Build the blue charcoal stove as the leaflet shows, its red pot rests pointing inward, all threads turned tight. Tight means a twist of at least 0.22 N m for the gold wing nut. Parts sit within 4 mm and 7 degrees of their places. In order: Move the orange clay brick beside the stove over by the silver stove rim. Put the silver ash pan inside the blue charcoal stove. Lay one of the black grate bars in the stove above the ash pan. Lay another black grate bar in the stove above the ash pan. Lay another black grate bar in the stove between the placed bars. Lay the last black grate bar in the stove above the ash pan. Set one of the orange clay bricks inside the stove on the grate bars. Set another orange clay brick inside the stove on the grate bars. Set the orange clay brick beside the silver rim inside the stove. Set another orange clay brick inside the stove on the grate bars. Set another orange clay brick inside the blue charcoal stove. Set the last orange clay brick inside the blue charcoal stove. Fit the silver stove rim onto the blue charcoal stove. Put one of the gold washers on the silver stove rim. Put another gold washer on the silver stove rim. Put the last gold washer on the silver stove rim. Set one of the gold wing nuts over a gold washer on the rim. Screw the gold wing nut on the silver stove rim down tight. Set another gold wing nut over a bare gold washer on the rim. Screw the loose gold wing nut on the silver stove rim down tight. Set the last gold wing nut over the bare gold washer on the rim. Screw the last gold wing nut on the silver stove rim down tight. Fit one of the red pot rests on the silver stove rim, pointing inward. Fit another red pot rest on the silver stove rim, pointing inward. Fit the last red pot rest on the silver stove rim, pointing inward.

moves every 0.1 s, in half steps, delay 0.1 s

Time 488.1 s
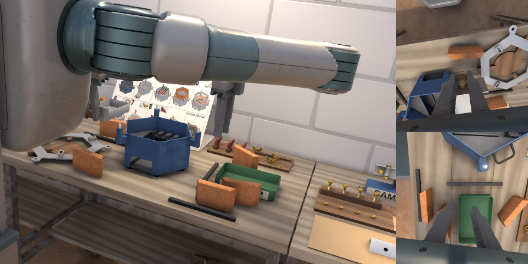C521 R531608529499600500546501589040e573537456 L435604523510596525407499538021e365533567

R554492506 L588510359e715488451
R526494503 L574530380501498498500e680502444
L554572410
L537610438
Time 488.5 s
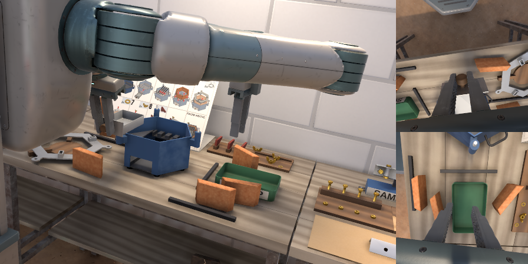C521 R540607530499600500546501589040e574536453 L449607502509596526407499537021e400533560

L521642463
L513654478
L510642493
L510618506
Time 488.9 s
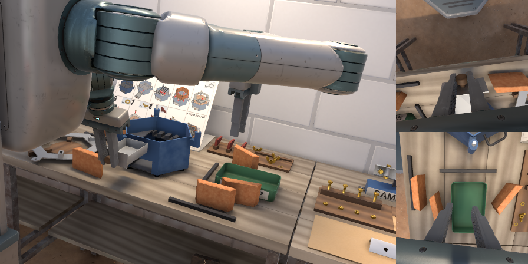C521 R540607531500600500546500589040e574536453 L453628496510596526407500536021e410548554

L510586522
L510562528
L507536525
hold
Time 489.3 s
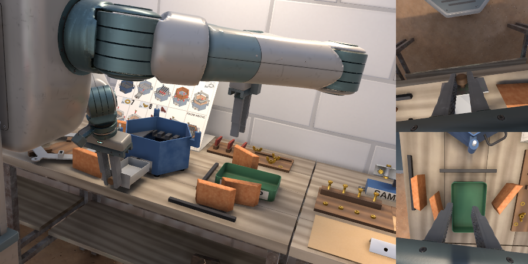C521 R540607531500600500546500589040e574536453 L455643499510596525407500537021e407559553

hold
hold
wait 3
R494496500 L496498501
hold
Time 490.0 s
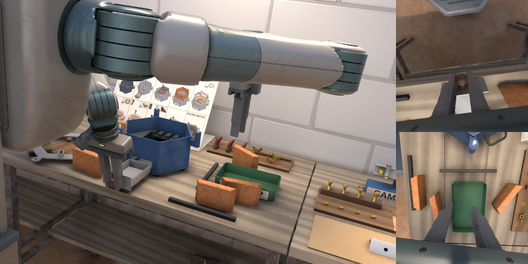C521 R540607531500600500546500589040e574536453 L455644500510596526407500537021e407559553

R494496500
hold
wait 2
L499494502
L499492504
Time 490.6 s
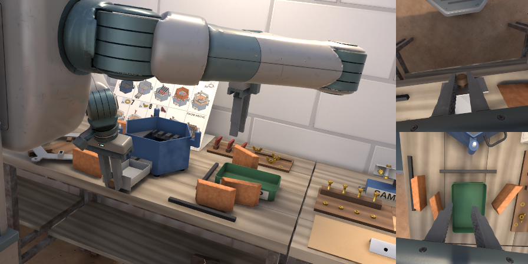C521 R540607531500600500546500589040e574536453 L455644500510596526407500537021e406559553

L501492510
L502494514
L506496521
L506496523
